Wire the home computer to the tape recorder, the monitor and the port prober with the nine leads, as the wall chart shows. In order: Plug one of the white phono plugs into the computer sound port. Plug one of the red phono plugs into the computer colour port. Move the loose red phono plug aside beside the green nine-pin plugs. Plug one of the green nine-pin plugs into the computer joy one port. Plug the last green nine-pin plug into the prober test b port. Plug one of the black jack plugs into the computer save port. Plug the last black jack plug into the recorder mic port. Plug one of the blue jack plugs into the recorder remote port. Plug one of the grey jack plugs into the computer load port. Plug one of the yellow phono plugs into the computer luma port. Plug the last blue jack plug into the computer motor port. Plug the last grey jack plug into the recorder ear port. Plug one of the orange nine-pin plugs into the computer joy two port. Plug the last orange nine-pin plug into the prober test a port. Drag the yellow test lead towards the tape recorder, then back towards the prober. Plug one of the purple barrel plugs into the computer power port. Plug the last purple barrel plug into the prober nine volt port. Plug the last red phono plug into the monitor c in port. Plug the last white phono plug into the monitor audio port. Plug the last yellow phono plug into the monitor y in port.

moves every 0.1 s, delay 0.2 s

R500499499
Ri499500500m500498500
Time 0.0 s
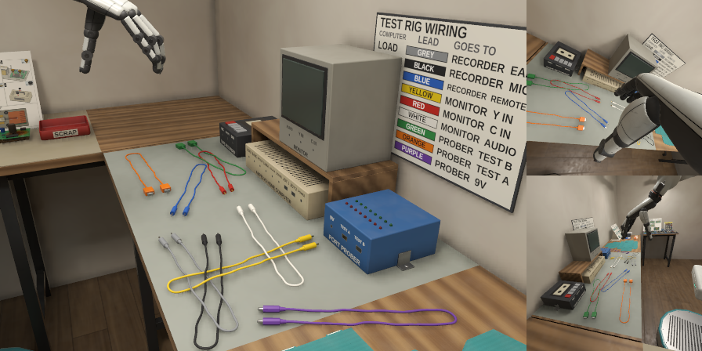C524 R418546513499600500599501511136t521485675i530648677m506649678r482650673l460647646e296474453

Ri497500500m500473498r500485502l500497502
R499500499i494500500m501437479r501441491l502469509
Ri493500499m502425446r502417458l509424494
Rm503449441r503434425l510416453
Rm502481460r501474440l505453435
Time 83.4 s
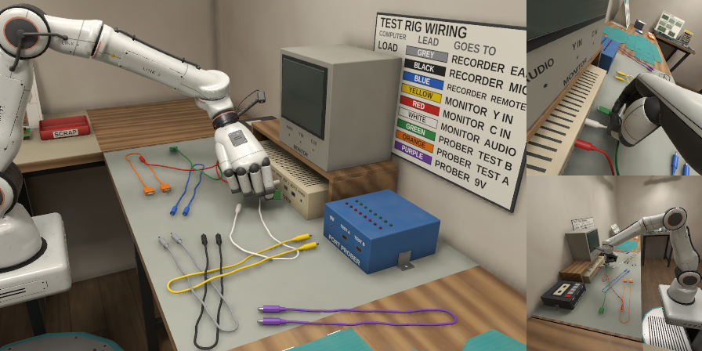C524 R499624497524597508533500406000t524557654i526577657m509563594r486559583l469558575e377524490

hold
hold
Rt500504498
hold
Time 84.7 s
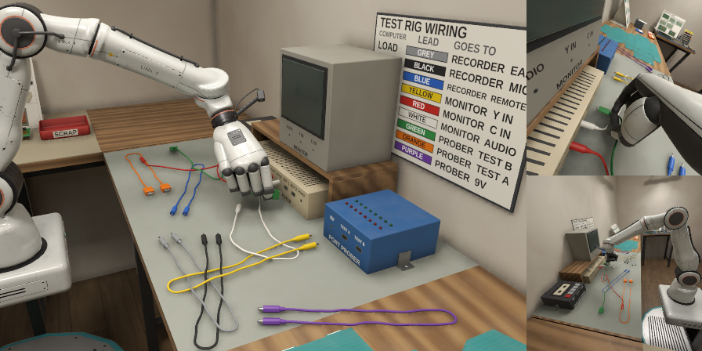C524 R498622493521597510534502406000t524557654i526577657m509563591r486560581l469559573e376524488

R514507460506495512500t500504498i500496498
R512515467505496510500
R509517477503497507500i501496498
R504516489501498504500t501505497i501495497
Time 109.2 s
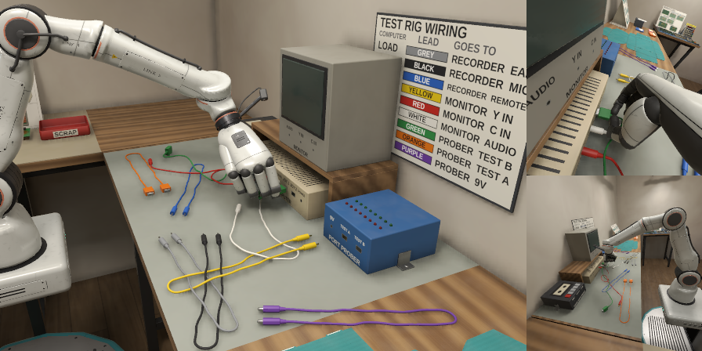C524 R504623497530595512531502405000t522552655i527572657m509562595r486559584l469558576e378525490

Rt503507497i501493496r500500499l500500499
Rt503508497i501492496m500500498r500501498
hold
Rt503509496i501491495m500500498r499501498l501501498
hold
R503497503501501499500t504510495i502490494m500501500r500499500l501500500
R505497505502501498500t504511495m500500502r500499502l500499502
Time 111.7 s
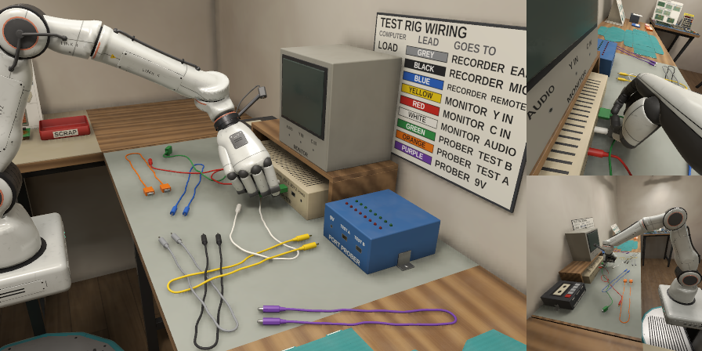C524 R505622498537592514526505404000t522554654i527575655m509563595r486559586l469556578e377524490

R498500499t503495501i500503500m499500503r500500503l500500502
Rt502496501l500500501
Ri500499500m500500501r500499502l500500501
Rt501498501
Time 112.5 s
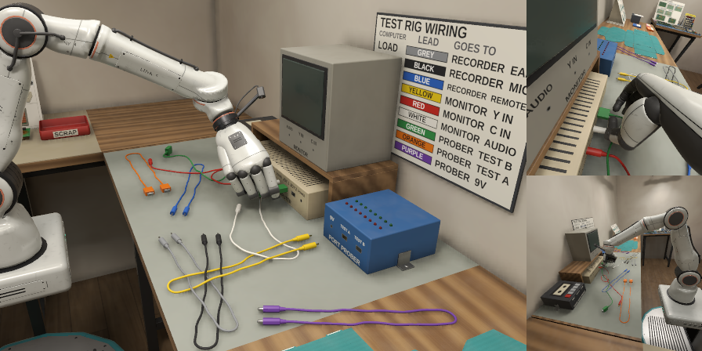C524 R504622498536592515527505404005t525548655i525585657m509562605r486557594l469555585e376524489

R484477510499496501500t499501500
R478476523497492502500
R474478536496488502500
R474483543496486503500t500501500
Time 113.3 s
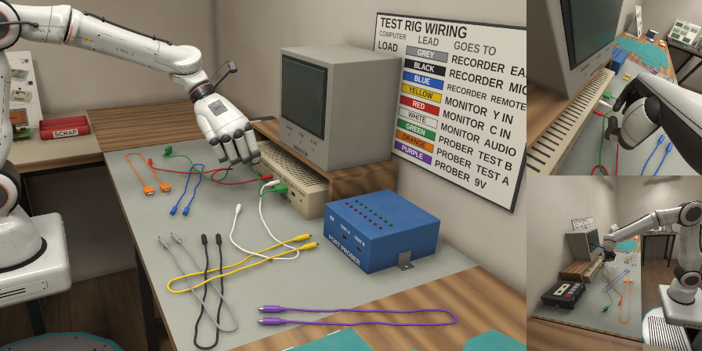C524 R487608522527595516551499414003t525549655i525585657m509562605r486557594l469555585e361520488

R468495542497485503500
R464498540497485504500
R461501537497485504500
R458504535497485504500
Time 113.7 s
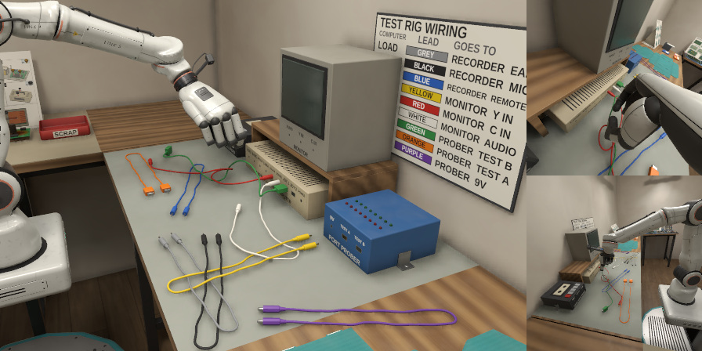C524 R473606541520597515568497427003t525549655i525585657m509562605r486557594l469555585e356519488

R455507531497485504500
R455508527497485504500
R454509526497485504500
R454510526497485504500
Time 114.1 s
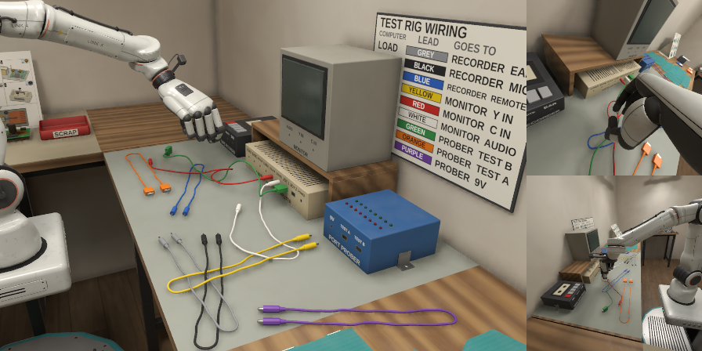C524 R454609555513598513583497444003t525549655i525585657m509562605r486557594l469555585e350518485

R454511526497485504500
R454512526497485504500
R457512525497486504500
R462514524497487504500
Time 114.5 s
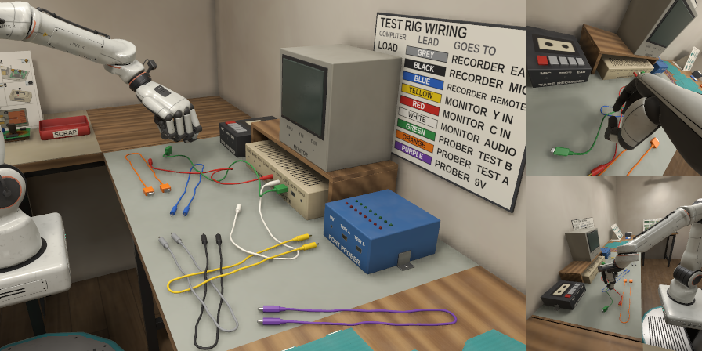C524 R434613566506599509593497463003t525549655i525585657m509562605r486557594l469555585e347518483

R473516520498490503500
R483517515499493503500
R492516509500496502500
R498513505
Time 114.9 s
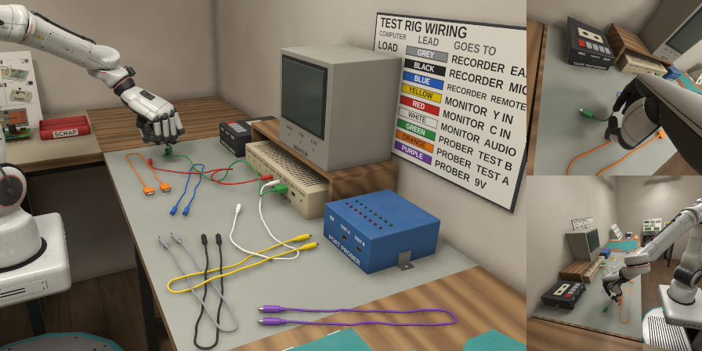C524 R421620575502600505598499478003t525549655i525585657m509562605r486557594l469555585e348518485

R500507502
hold
hold
hold
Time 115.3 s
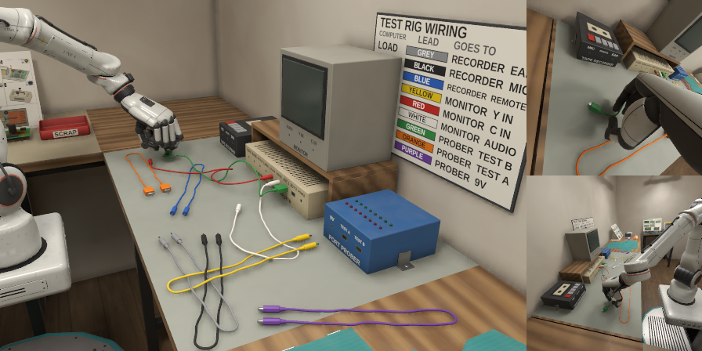C524 R420624576501600506598500479003t525549655i525585657m509562605r486557594l469555585e349518487

hold
hold
R501499499
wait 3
R502503505
R504507511
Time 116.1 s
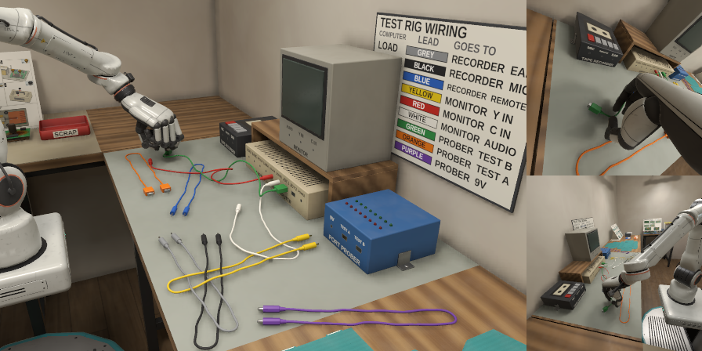C524 R421623576501600506598500479003t525549655i525585657m509562605r486557594l469555585e349518487

R504511511
R503512508
R502510505
R501508503
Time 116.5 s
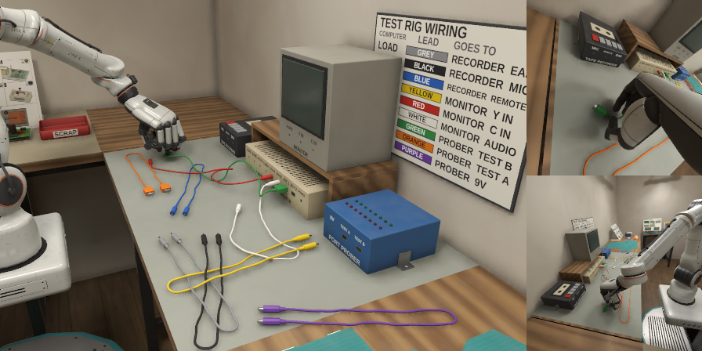C524 R422627580501600505598500479003t525549655i525585657m509562605r486557594l469555585e351519493

hold
hold
hold
R499500500t500505500i501495500
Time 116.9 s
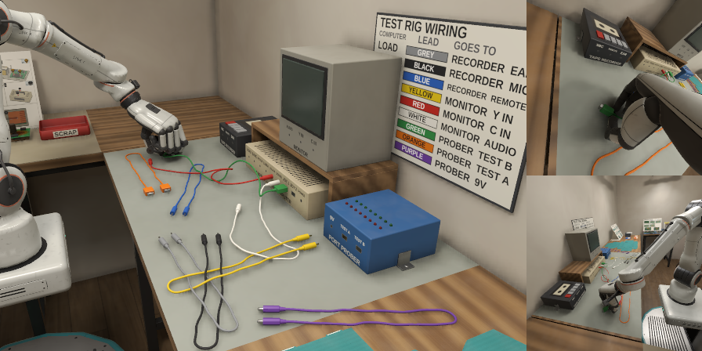C524 R423630582501600506598500479003t525549655i525585657m509562605r486557594l469555585e352519495

R498500501
Ri501494500
R500498499t499503500i500494500
R500494499t500503500i500500499
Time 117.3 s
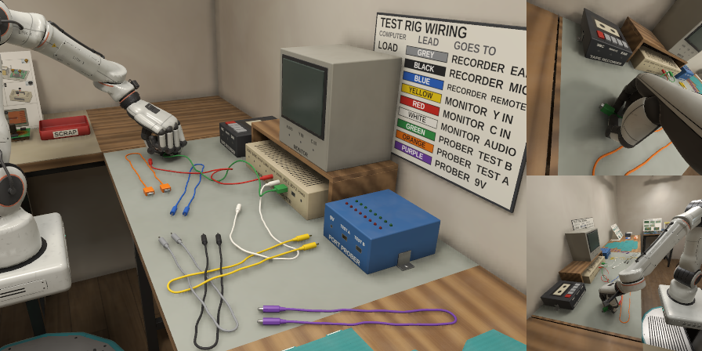C524 R422630582501600506598500479000t525553655i526580657m509562605r486557594l469555585e352520495

R500489499t500501498i500498498
R500486498t501504497i501494497m500500497r500500497l501501497
R501484497t501506497i501491497m500499495r500500496l501501496
R502483496t501507497i501492497r500500496
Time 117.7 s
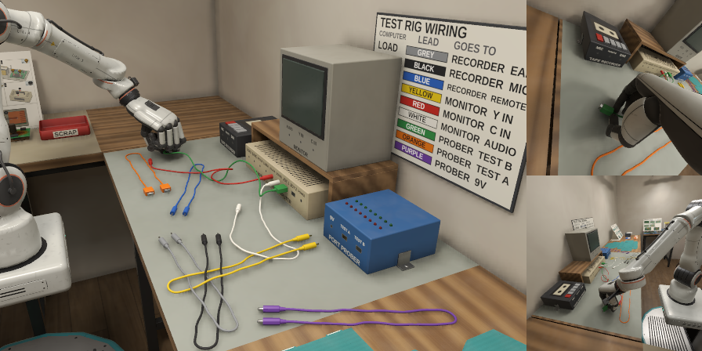C524 R422627582501600506598500479000t524554654i526578656m509562605r486557593l470556584e351519494

R503484495m500500495r500500496l501501496
R502488496m500500495r500500496
R501492497m500500496r500501496l501501497
R501495498m500500496r500501496l500501497
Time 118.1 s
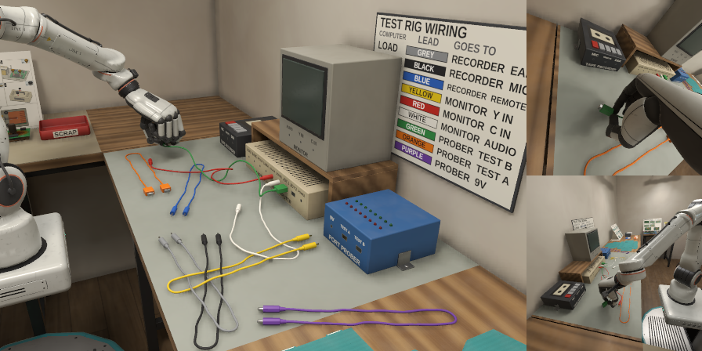C524 R423620581501600506598500479000t525554654i526576657m509561598r486557587l470557578e350519490

Rm500500496r499501496l500501497
Rm500500496r499501496l500501497
Rm500501496l500501497
Rr500502498l500501498
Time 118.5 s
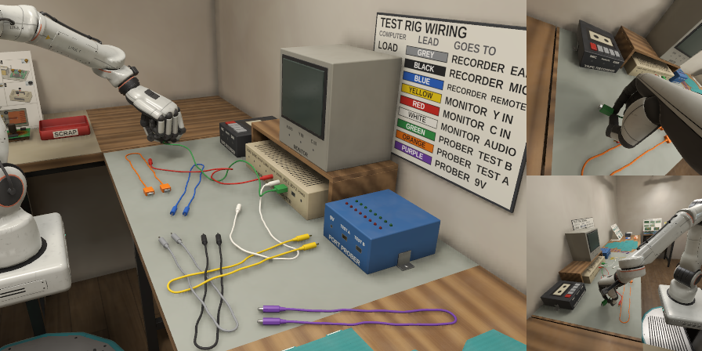C524 R423619581501600506598500479000t525554654i526576657m510561593r486558582l470558574e350519490

Rm500502498r500502498
R499500499
R498503502500499500500
R497504504500498500500
R499502501
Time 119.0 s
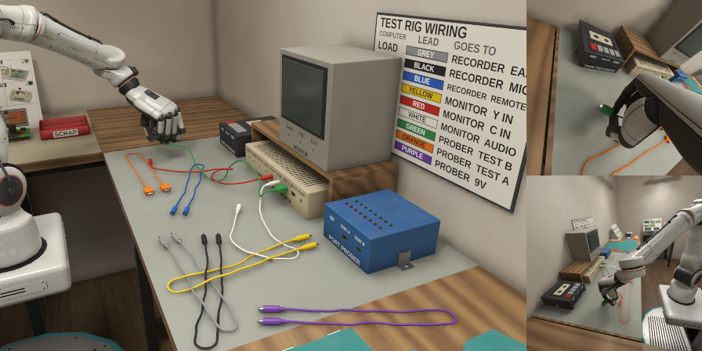C524 R423619581501600506598500479000t525554654i526576657m510564589r486560580l469560572e350519490

R501496496501501500500
R505491490501503500500
R508487486500505500500
R510483481500508501500
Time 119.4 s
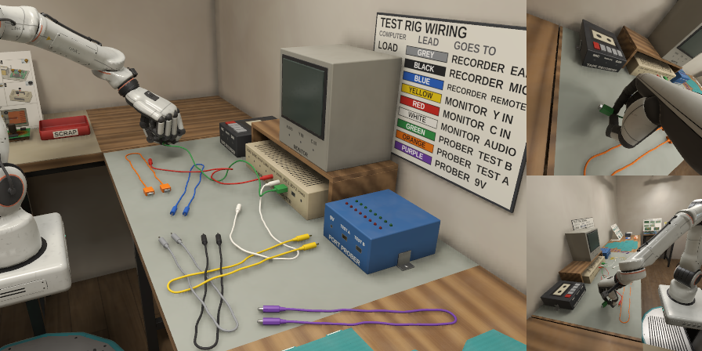C524 R423620581501600506598500480000t525554654i526576657m510564589r486560580l469560572e350519489

R512480477500509500500
R514478473500510500500t501508497r499501499
R516478470500512500500
R519478466499513500500
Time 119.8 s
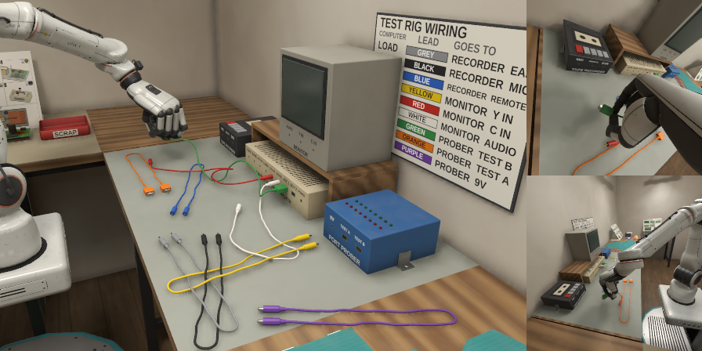C524 R427612573501600506595501469000t525554654i526576657m510564589r486560580l469560572e348518485

R520478462499513500500i502493496
R521478459499513500500
R523478456499513500500
R524480454499514500500
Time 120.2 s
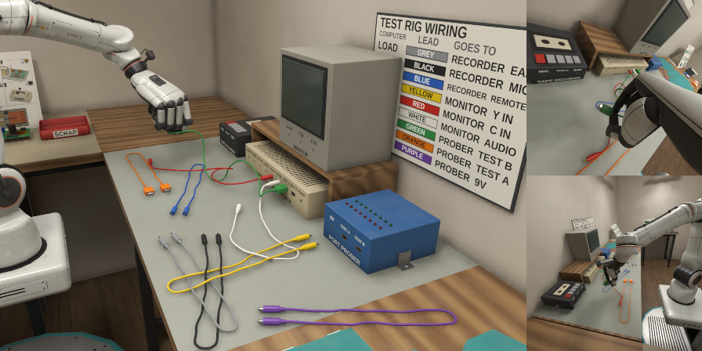C524 R436603558502600507587501451000t525554655i527577657m510564589r485561579l469560572e346518480

R524481452499514499500
R525485451498513499500
R526489450498513499500
R527496450499513500500
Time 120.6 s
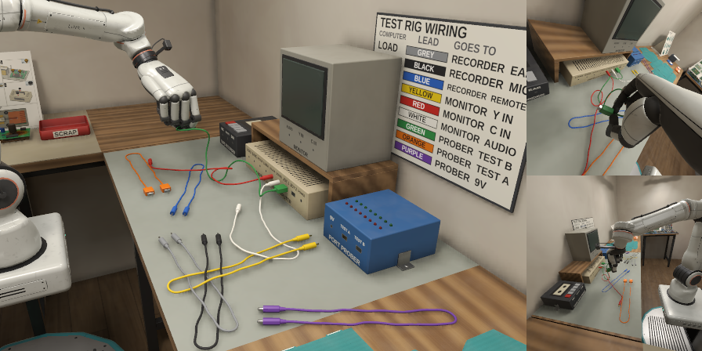C524 R446594538503600506576502435000t525554655i527577657m510564589r485561579l469560572e344518478

R527500449499512500500
R526504450498512499500
R526506450498512499500
R526507451498511499500
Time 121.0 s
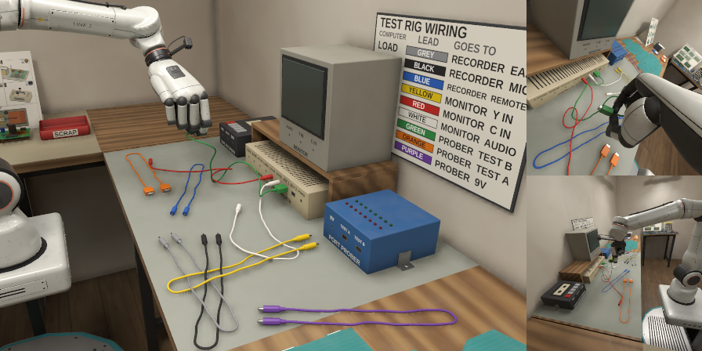C524 R457593516503600506563502422000t525554655i527577657m510564589r485561579l469560572e345518479

R526508451499510499500
R526509452499508499500
R525510453498506499500
R524510456498505499500
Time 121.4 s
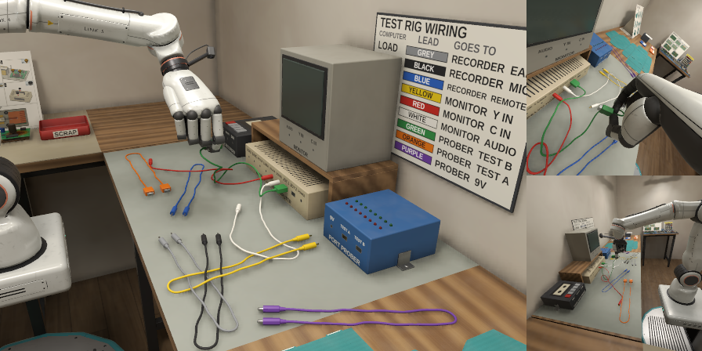C524 R468596495504600505550502413000t525554655i527577657m510564589r485561579l469560572e350518481

R523510458499504499500
R524510458
R523511459499502499500
R522512462
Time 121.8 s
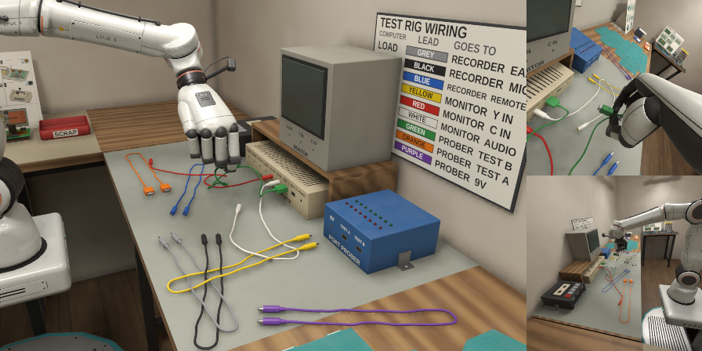C524 R479601477504600504544502410000t525554655i527577657m510564589r485561579l469560572e358519481

R522512463498502499500
R522512463
R522514464499501499500
R521514465
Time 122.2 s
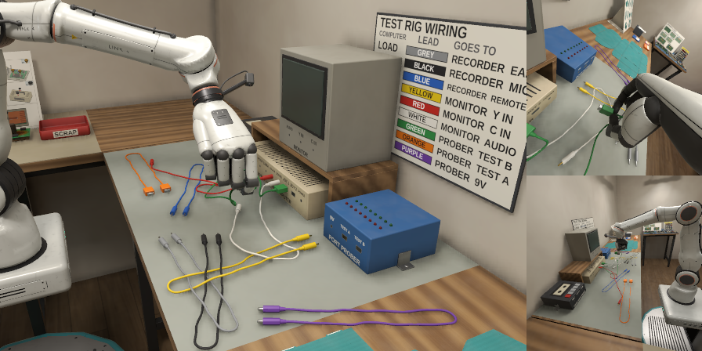C524 R488606460504600504542502409000t525554655i527577657m510564589r485561579l469560572e367521480

R521513465
R524511461499501498500
R529510458500501497500
R534510458501500496500
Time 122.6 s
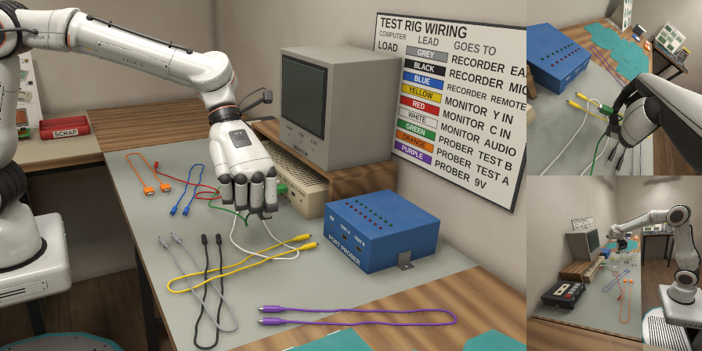C524 R498611445504600504541502409000t525554655i527577657m510564589r485561579l469560572e378524477

R536511461501500495500
R536514465500500495500
R534516471500500496500
R530515482500500496500
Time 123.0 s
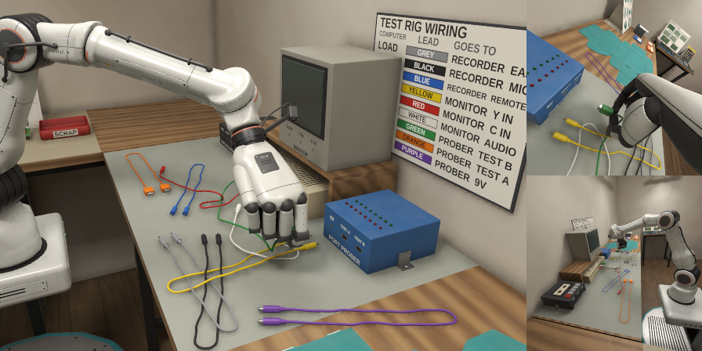C524 R511616429508600506541502409000t525554655i527577657m510564589r485561579l469560572e388529472

R525510492
R520506499
R515504502
R508502502t500506497i500494497
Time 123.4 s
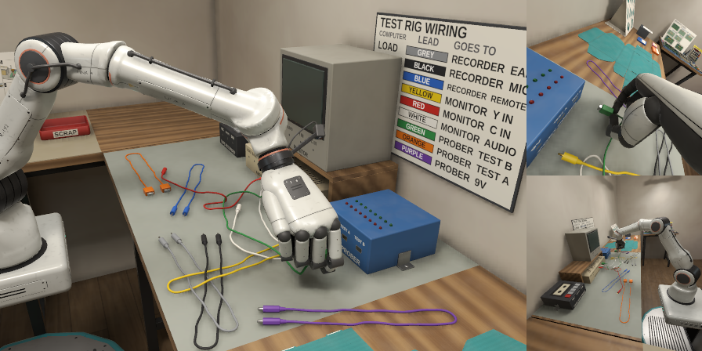C524 R525622420511599507541501409000t525554655i527577657m510564589r485561579l469560572e401538467

Rt500504498i500496498
R499498500t500503498m500500501r500500501l501499501
R499498500500500499500m500500502r500500502
Rl501499502
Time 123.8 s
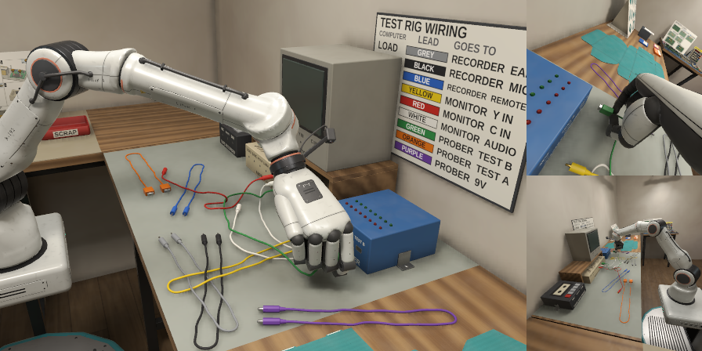C524 R528623421512599506541501409000t524554655i526577657m510564589r485561579l469560572e403540467

Rm500500502r500500501
hold
hold
R498498501
R498498502
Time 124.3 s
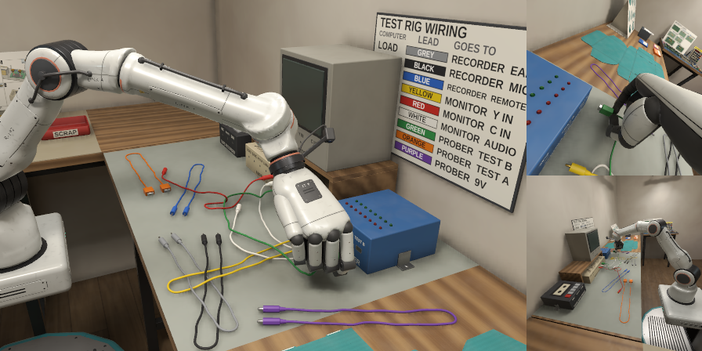C524 R528623421512599506541500409000t524554654i527577657m510564592r486560582l469558574e403540467

hold
hold
hold
R497502504502501502500
R495505508503502503500
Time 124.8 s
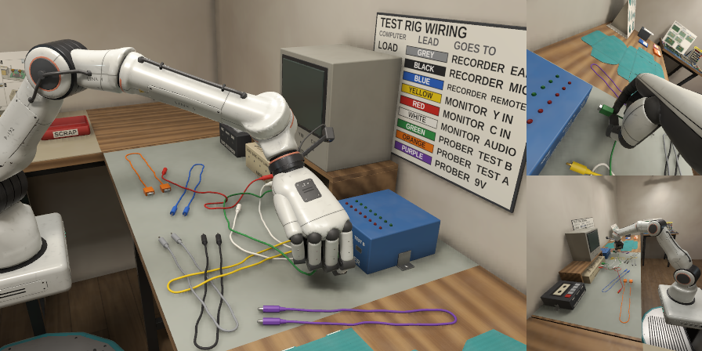C524 R528623421512599506541500409000t524554654i527577657m510564592r486560582l469558574e402540467

R495507510504503504500
R495508510505504505500
R496509507505503504500t501504498
R498509504504502503500t501505498m500500499
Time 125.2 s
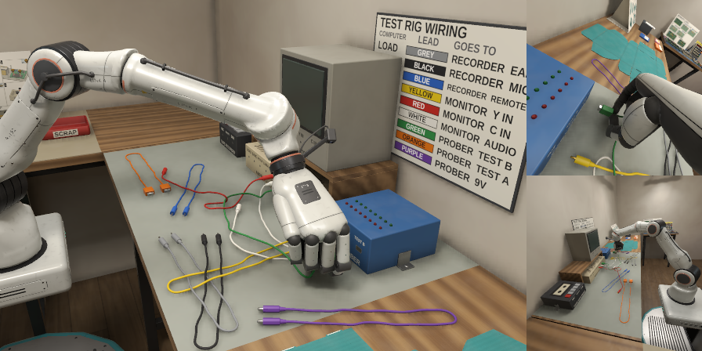C524 R526626425508599511537507408000t524554654i527577657m510564592r486560582l469558574e405542467

R498508501502501502500t501506498i501495497m500500498r500500499l500501499
R499506499r500501498
Rl500501498
Rm500500499
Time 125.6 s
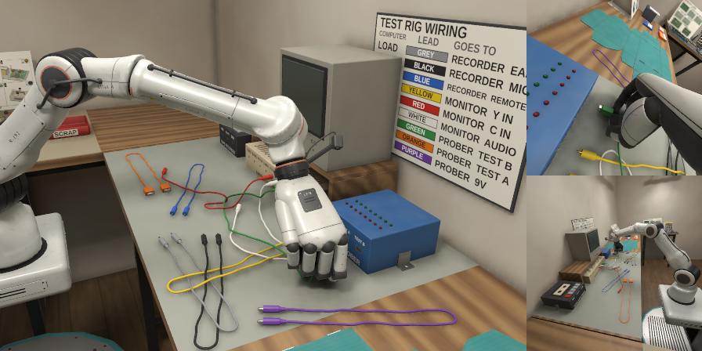C524 R526629426504599515534513407000t524554654i527577657m510564591r486560582l469559574e407544467

R499499501
Ri501494497
Rr500500499
hold
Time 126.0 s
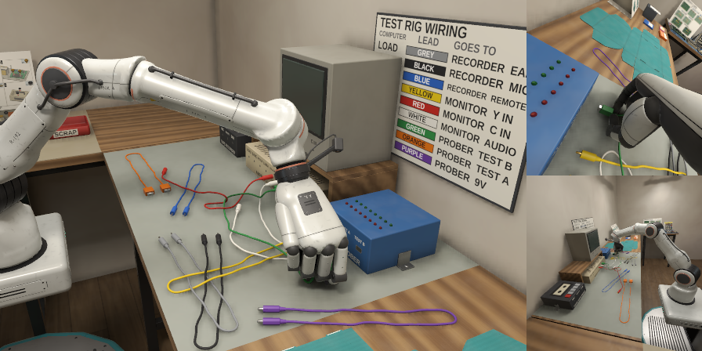C524 R526630426504599515534513407000t524554654i527577657m510564590r486561580l469560572e407544466

hold
Rt501503498i500497498m500499503r500499502l501499502
Rt500498499i499503499m499498510r500498505l501497507
Rt500495500i499507500m499499510r500497511l502495509
Rt500495501i499507501r500498507l501498509
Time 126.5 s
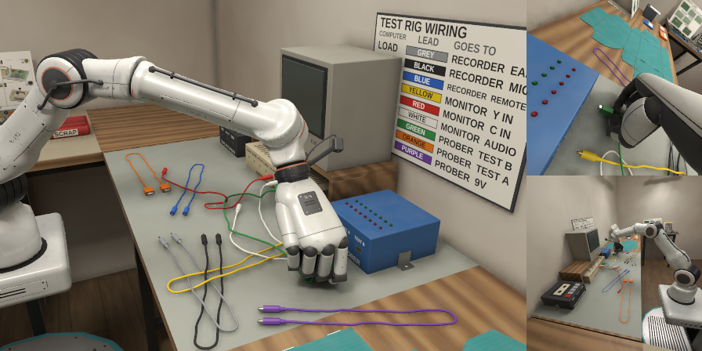C524 R526630426504599515534513407000t524554654i526577656m510563592r486560581l469559573e407544466

Rm500500503
Ri500501500m500500503r500500503l500500502
Rm500500503l500500502
R498499500499500500500m500500503r500500503
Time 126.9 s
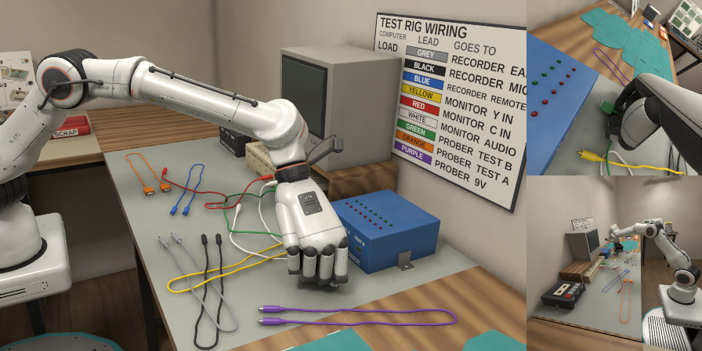C524 R526630426504599515534513407003t524549655i525584657m509562601r486558589l470556583e407544466

R498498500494499498500m500500503r500500502
R499498501488497496500l501500500
R499497503484495494500
R499497503483495494500
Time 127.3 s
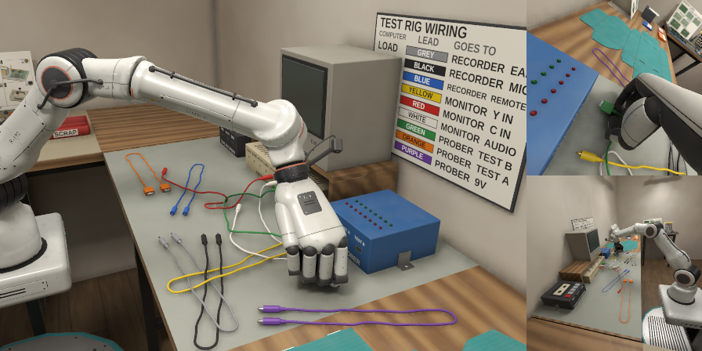C524 R526630426506599509536507407003t524548655i526585657m509561604r486557593l469556585e405542468

R499497503484495494500
R499498502485495495500
R499498501491497497500
hold
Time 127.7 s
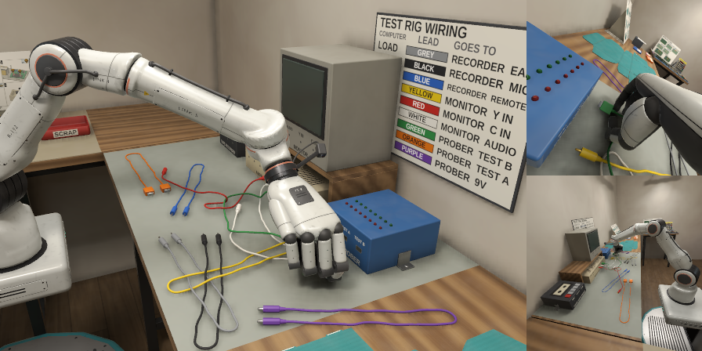C524 R526630425514598486542482411003t524548655i526585657m509561605r486557593l470555585e401538473

hold
hold
R500497499500505499500t500505500i500495500
R501495498500509499500
